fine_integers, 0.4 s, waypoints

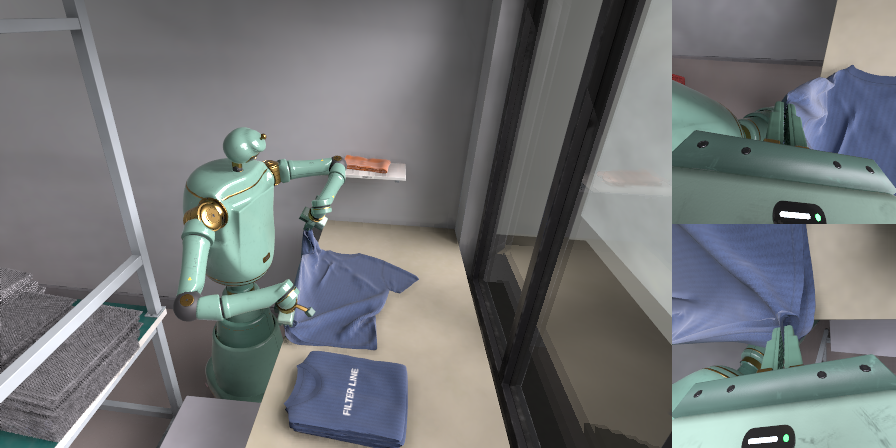R 377 -253 899, -15 41 -90, 18 -89 -43, 4. L 243 217 1010, -50 38 -78, 86 18 -47, 4. Base. Camera 896 -1243 1877, -29 83 -47, 94 33 1
37672,-25275,89933,-26889,-2870,1515,409,24344,21746,101039,-16660,-18133,865,383,0,0,0

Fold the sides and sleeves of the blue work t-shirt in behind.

38565,-25374,89192,-26867,-3010,2018,573,28021,21520,98909,-16677,-18133,911,540,1,0,-1
